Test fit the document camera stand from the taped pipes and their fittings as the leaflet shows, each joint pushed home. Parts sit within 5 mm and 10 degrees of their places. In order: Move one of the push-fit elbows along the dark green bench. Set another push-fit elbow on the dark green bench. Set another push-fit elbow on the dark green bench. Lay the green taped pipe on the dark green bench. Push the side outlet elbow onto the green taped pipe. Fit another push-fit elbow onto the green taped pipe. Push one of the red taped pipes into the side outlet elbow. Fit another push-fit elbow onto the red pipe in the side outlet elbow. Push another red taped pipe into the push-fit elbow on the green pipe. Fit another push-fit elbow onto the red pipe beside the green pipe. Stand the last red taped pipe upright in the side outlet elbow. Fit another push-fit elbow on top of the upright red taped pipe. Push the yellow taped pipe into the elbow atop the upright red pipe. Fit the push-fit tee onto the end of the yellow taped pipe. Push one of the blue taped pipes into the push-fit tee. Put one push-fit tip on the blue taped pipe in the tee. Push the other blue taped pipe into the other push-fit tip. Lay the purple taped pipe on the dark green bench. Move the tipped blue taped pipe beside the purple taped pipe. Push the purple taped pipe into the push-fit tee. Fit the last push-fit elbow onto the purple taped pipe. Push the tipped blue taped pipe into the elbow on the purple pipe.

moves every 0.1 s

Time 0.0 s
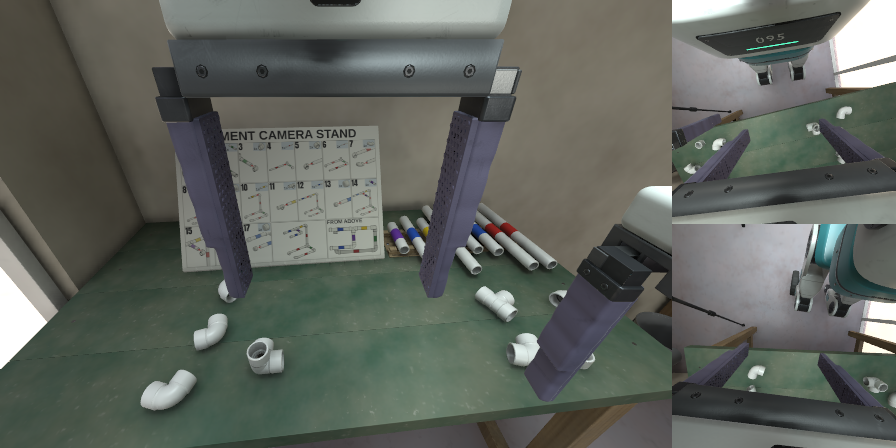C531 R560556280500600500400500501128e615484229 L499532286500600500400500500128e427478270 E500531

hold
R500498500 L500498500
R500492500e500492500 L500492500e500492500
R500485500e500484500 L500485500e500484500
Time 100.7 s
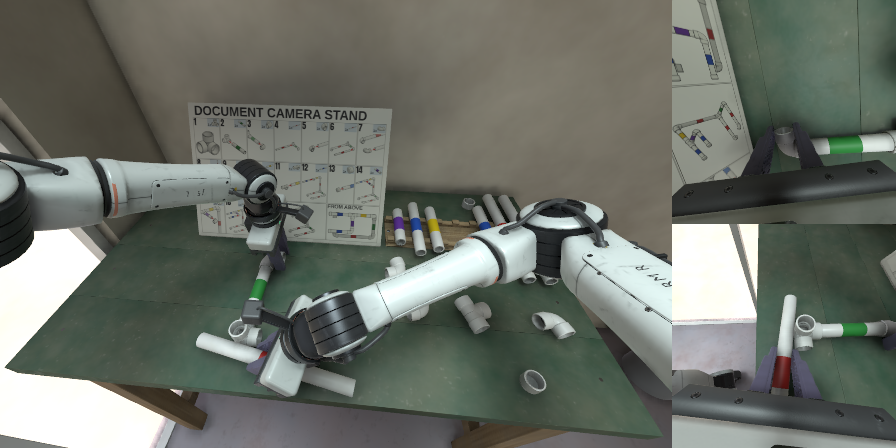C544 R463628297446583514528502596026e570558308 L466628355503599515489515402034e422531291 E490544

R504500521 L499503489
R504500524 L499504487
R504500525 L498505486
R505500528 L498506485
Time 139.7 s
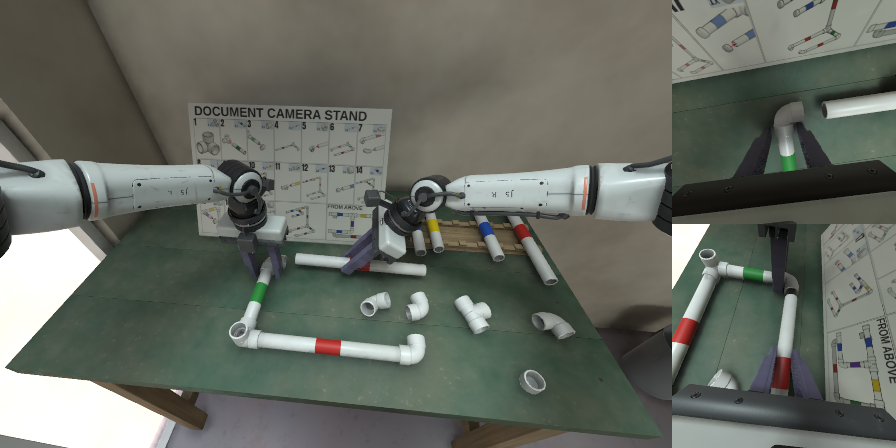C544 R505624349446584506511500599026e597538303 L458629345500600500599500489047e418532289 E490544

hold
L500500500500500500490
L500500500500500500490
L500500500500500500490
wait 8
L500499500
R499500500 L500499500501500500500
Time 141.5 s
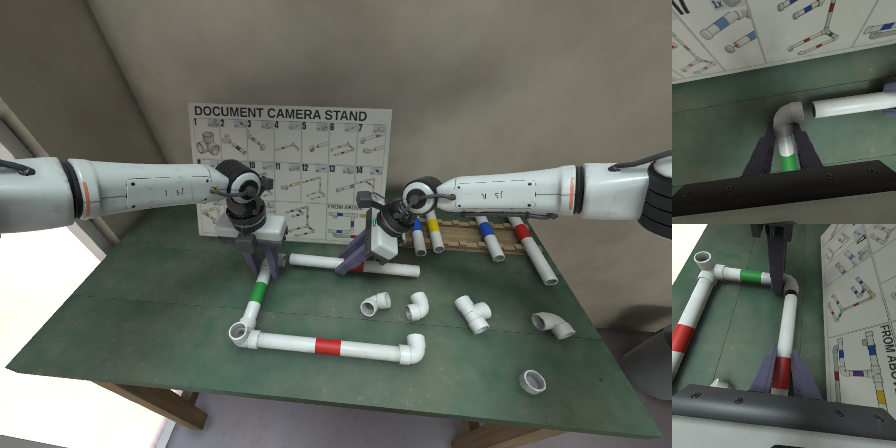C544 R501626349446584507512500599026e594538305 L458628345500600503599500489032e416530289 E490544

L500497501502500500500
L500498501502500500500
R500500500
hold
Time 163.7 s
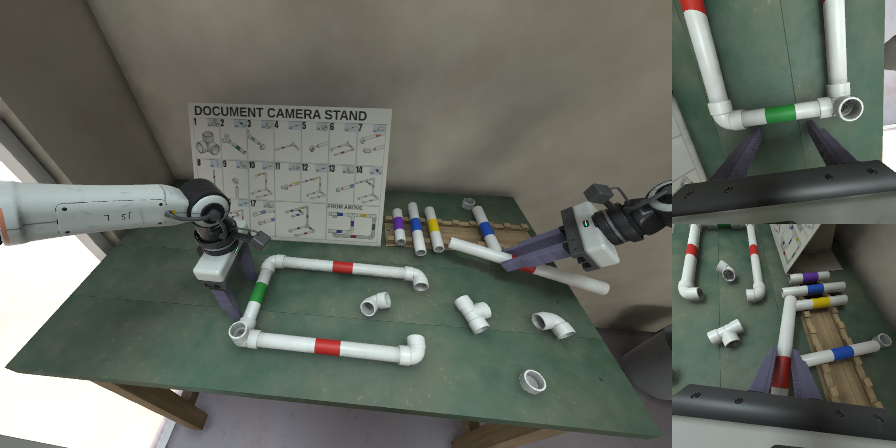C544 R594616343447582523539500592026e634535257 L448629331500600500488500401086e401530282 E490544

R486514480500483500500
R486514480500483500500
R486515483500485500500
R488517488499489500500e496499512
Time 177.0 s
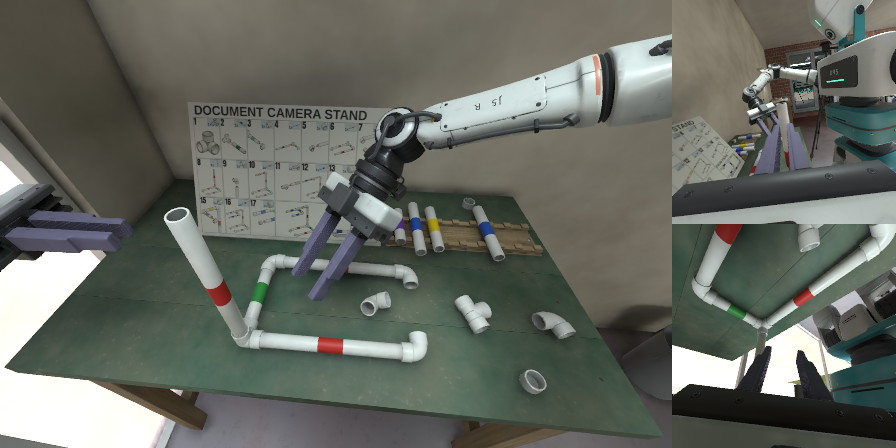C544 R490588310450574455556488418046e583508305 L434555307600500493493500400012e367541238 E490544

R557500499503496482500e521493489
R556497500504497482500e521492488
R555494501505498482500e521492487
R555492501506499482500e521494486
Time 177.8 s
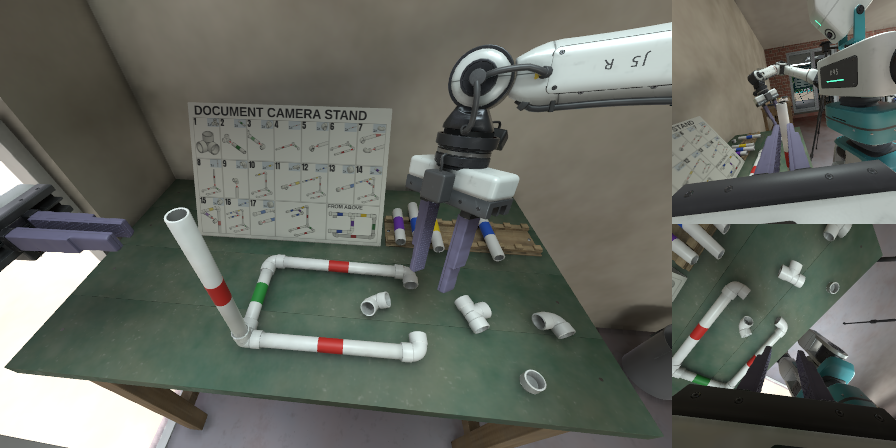C544 R539582310496595469548474416046e603502291 L434555307600500493493500400012e367541238 E490544

R550503502508502484500e519506487
R548511502509503485500e518507487
R546519502510504486500e519515489
R544525502510504486500e519520491
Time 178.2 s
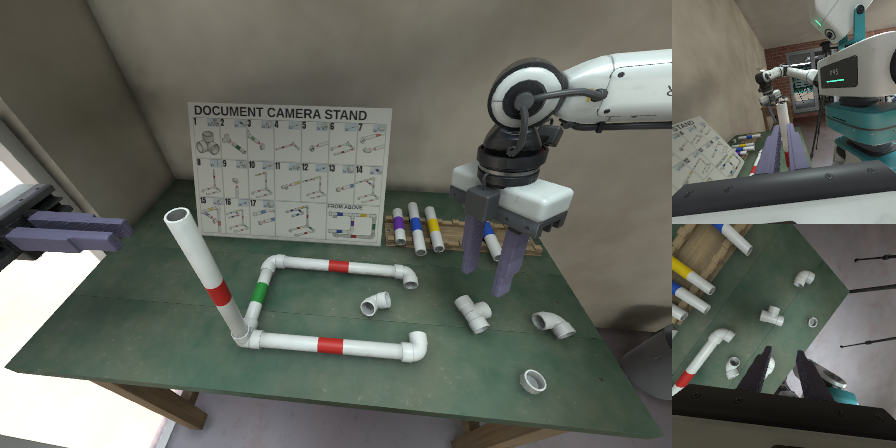C544 R560587311516597482538477410046e613507285 L434555307600500493493500400012e367541238 E490544

R543532502511504487500e518525491
R542535502511505488500e518525489
R542535502511505489500e517527488
R542535502511505488500e517530488
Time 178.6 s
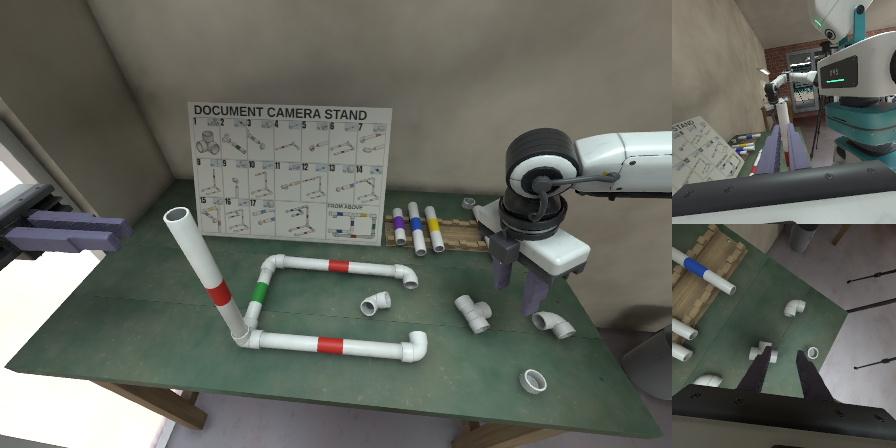C544 R579601312533594496527486405046e621518280 L434555307600500493493500400012e367541238 E490544

R541535502512505488500e514531488
R536531502511504490500e512525487
R528522502508503492500e506517492
R517513501505502495500e505510494
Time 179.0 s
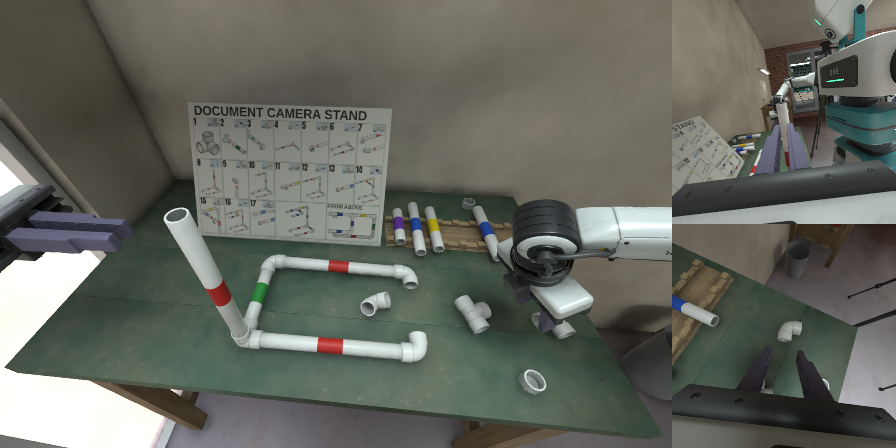C544 R595615312547588507519497402046e626529275 L434555307600500493493500400012e367541238 E490544

R507505501
hold
hold
hold
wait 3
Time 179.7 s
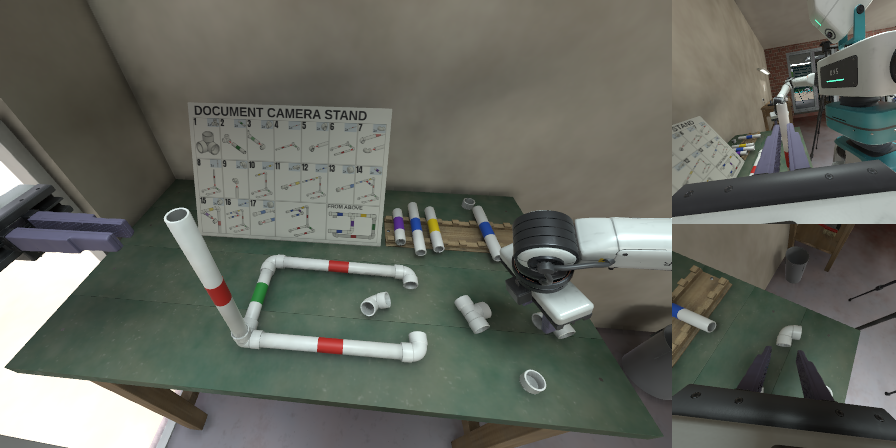C544 R597616312549587508519499402046e626531275 L434555307600500493493500400012e367541238 E490544

R505510501
R510519502500500499500e502510497 Le500500499
R513524503
R513524503
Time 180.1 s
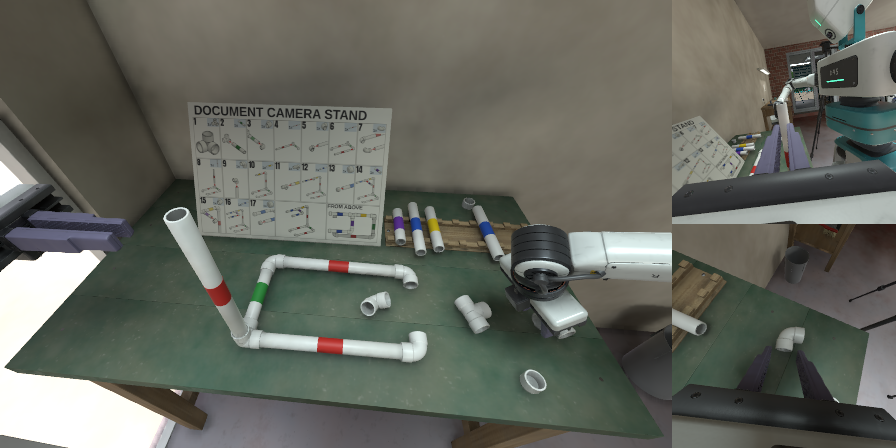C544 R601624313549587508518498402046e627534274 L434555307600500493493500400012e367541238 E490544

R509517502e502508495
R505509501
hold
hold
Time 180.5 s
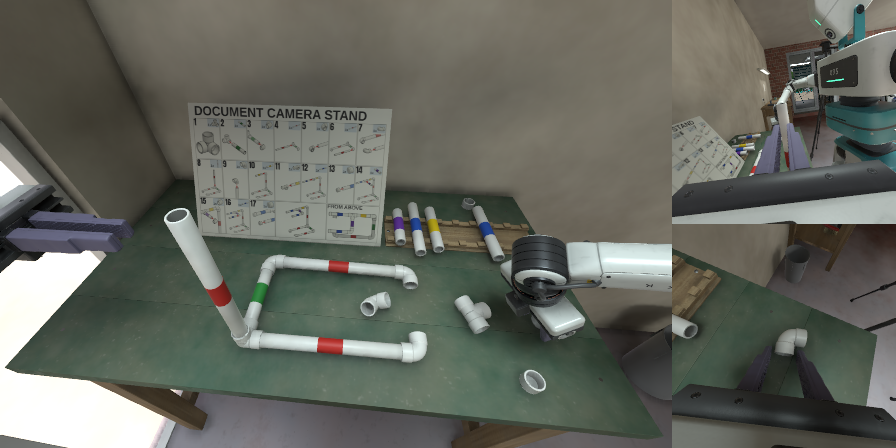C544 R603628314549587508519499402046e627536273 L434555307600500493493500400012e367541238 E490544

R500500500501500500460
R500500500501500500460
R500500499500500500460
R500500500
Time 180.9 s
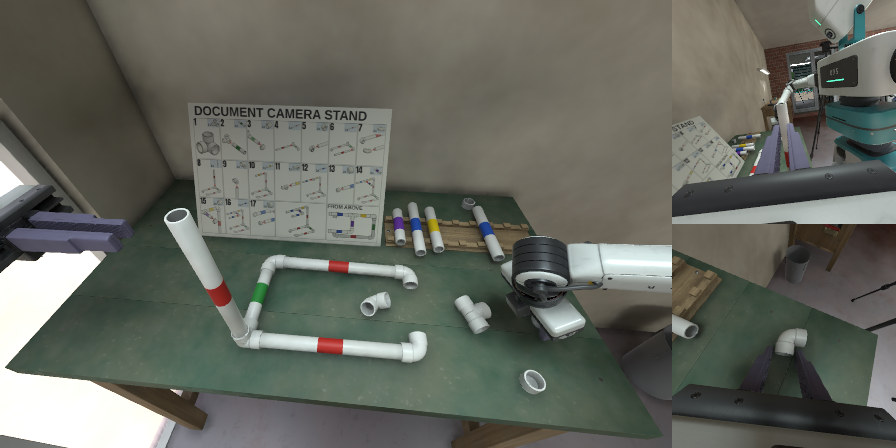C544 R603628314549587509519499402033e627536273 L434555307600500493493500400012e367541238 E490544

R500500500500500500460
R500500500500500500490
R500499500500500500490
R500494500500500500490
R500488500
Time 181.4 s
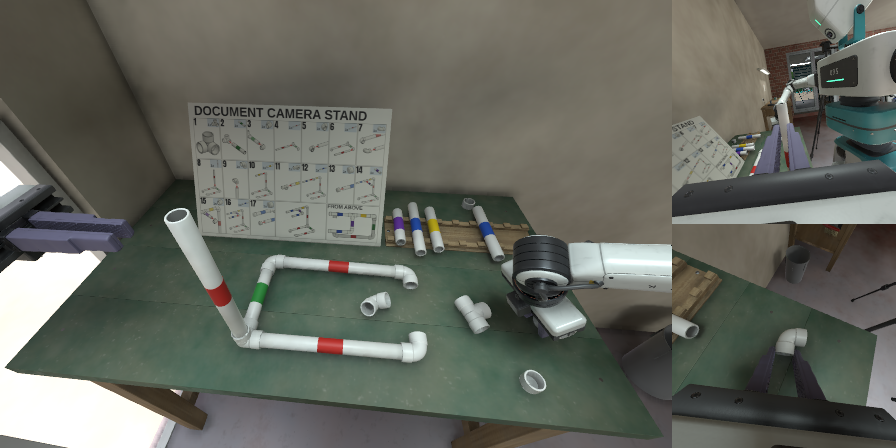C544 R603627314549587509519499402032e628536272 L434555307600500493493500400012e367541238 E490544

R498478501500499501500
R494471502499498502500
R487469503499495505500
R478471506499492509500
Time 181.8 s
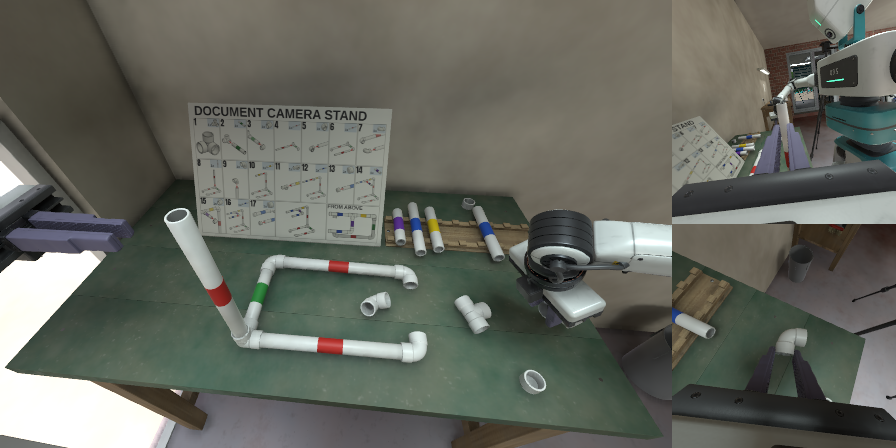C544 R600616314545589510523500403032e630534268 L434555307600500493493500400012e367541238 E490544

R472472507499489511500
R469473508500488512500
R468473509500488513500
R467473509499487513500
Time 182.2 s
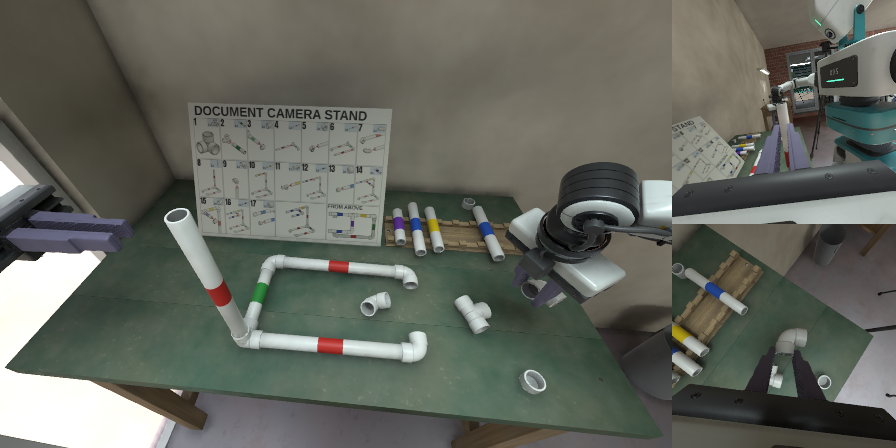C544 R587603318526595516539505408032e631532265 L434555307600500493493500400012e367541238 E490544

R467473508499487513500
R467473508499488513500
R468472508499488513500
R468472507500487514500
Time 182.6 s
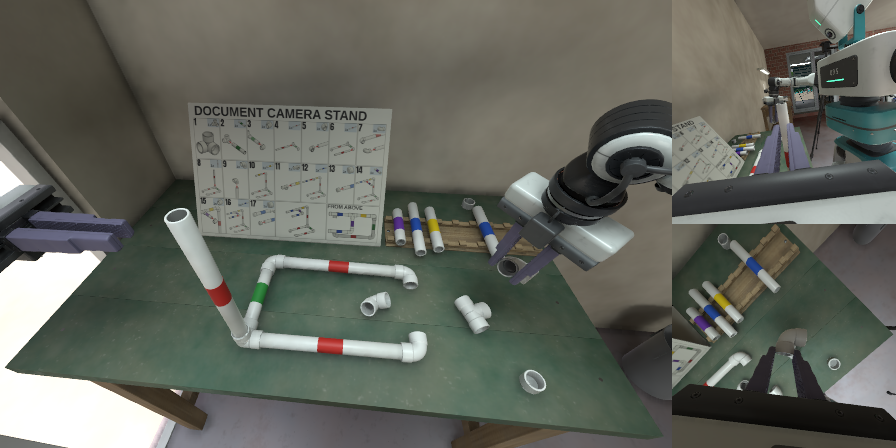C544 R572591322503598517555513417032e631529266 L434555307600500493493500400012e367541238 E490544

R468472507500487514500
R467472507499488513500
R467473506499488513500e495490508
R467475504500488513500
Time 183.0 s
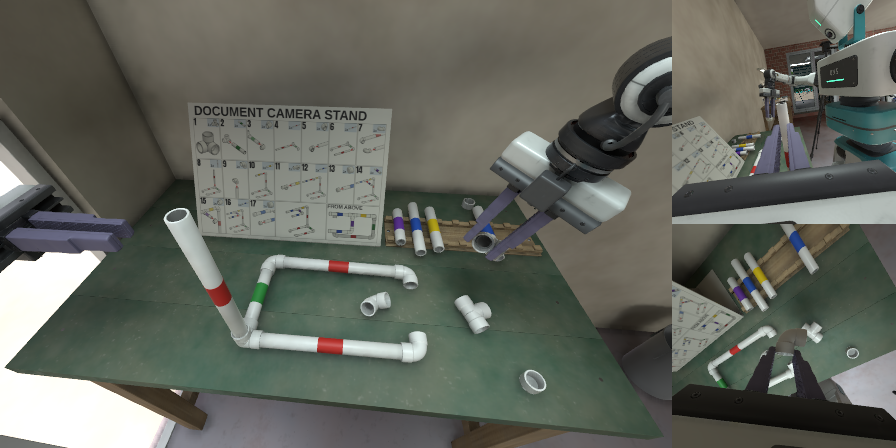C544 R558578324480597515566525429032e629526268 L434555307600500493493500400012e367541238 E490544

R468476502500487513500
R468478501499487513500
R468479500499488514500
R468480499499488514500
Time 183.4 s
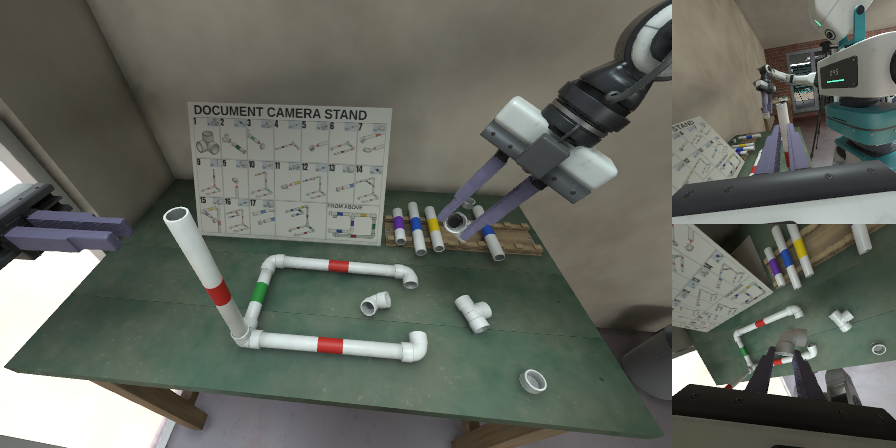C544 R543568325459591508572538442032e627524272 L434555307600500493493500400012e367541238 E490544

R469481498500487513500
R469482497500487513500
R469481497499488513500
R469481497499488513500
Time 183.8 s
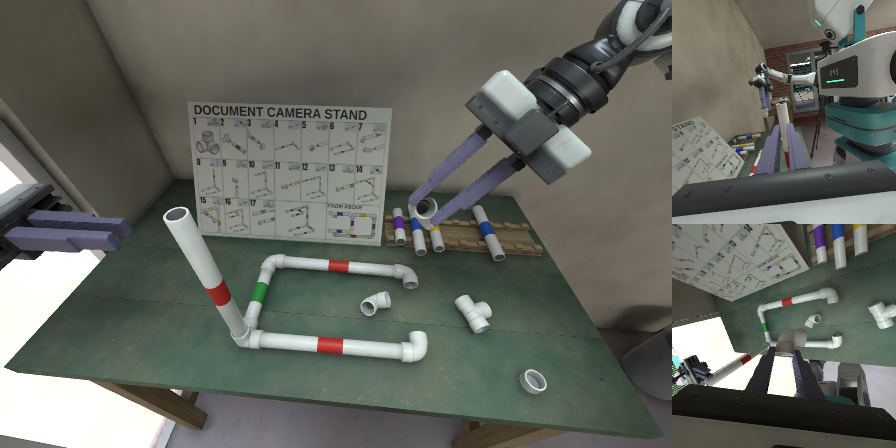C544 R529559324441581497573552457032e624523278 L434555307600500493493500400012e367541238 E490544

R469480497499488513500
R470480497499488514500
R470480497500488514500e488499515
R470481496500487513500
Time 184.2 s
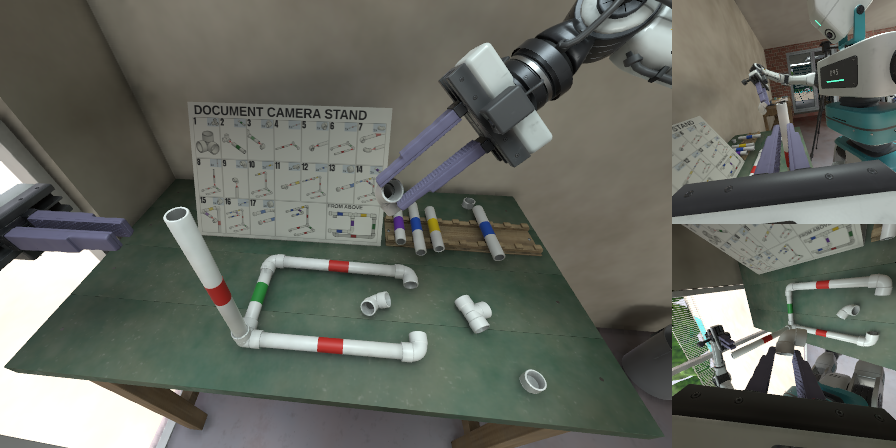C544 R517551323429569485569565468032e619523285 L434555307600500493493500400012e367541238 E490544

R470482495499487513500
R471484494499488513500
R472485493499488513500
R472486491499488513500
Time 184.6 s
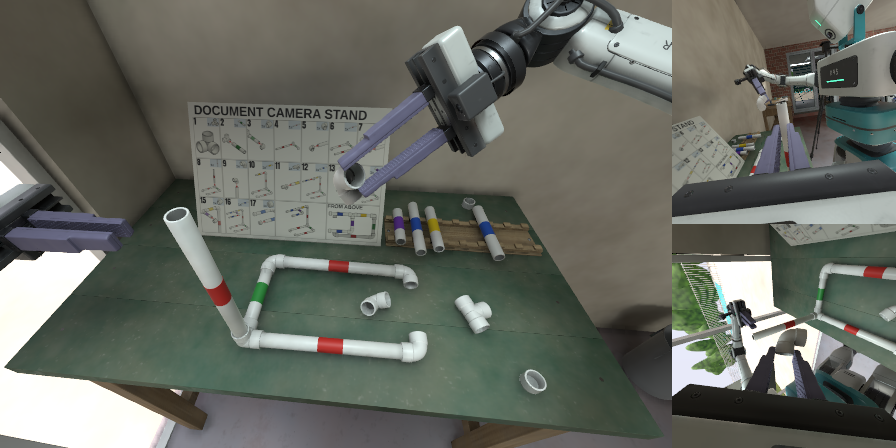C544 R502543320421552467559579482032e611525293 L434555307600500493493500400012e367541238 E490544

R471488490499488514500
R472490489500488514500
R473491489500488513500
R473491489499488513500
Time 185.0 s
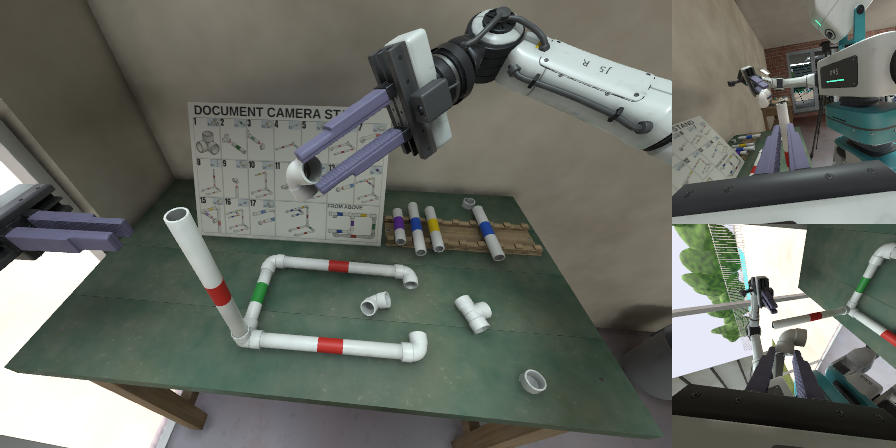C544 R491539316419537454546588490032e601531301 L434555307600500493493500400012e367541238 E490544

R473491488499488513500
R473491488499488513500
R473491488499487513500
R474492488499487513500
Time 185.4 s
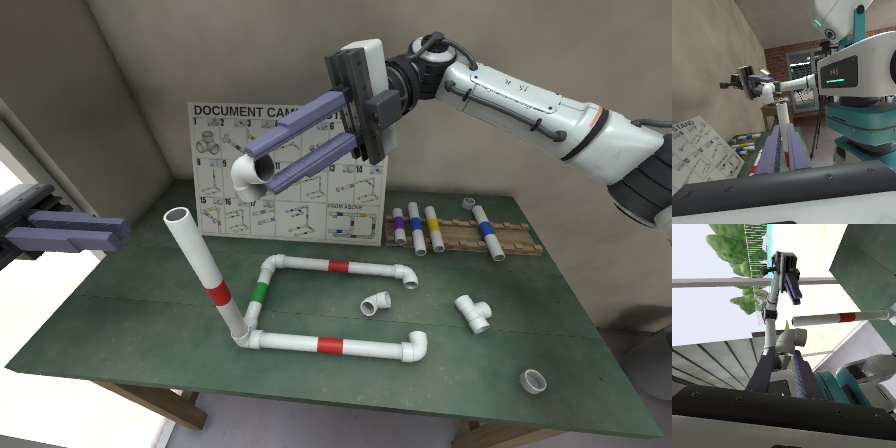C544 R478534310426518436526596497032e586537308 L434555307600500493493500400012e367541238 E490544

R474491489499488513500e461509511
R475492489500488513500
R476493489500489512500
R478496491499490511500
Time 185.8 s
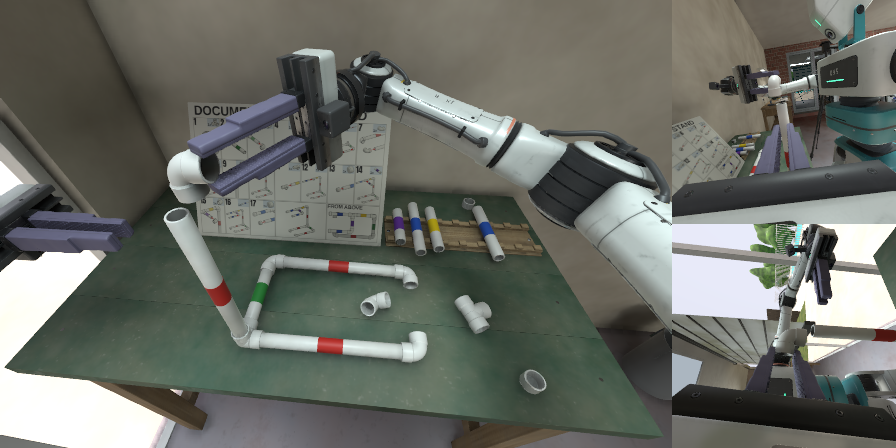C544 R468531306435506424509600500032e568541312 L434555307600500493493500400012e367541238 E490544

R486504494499493507500
R493511497500497504500
R498509499
hold
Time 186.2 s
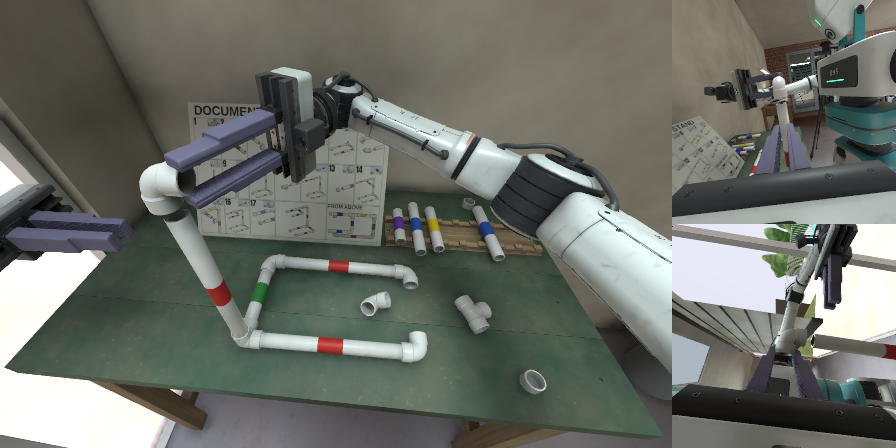C544 R462533303442499418499600499032e560545312 L434555307600500493493500400012e367541238 E490544

hold
hold
hold
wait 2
R501503501500499499500
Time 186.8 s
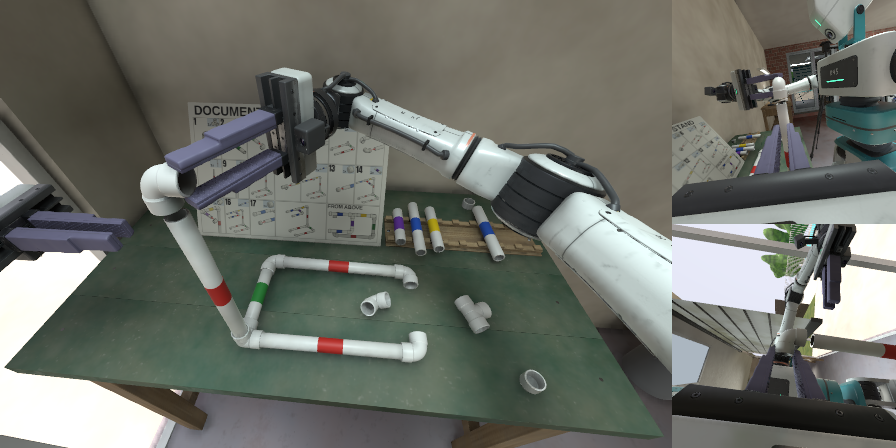C544 R462534303442500418500600500032e560545312 L434555307600500493493500400012e367541238 E490544

R502506501
R502509500500500499500
R502510500500500499500
R501509500
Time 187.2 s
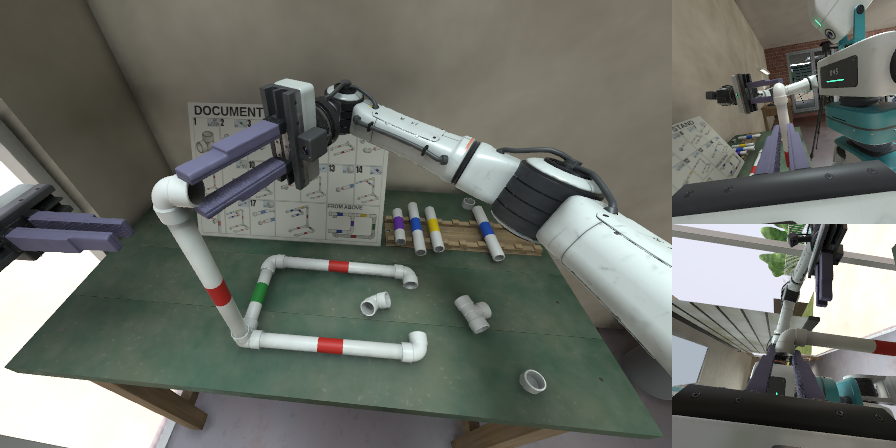C544 R463537304442500418501600500032e560546312 L434555307600500493493500400012e367541238 E490544

R499509500
R499507500
R500507500
hold
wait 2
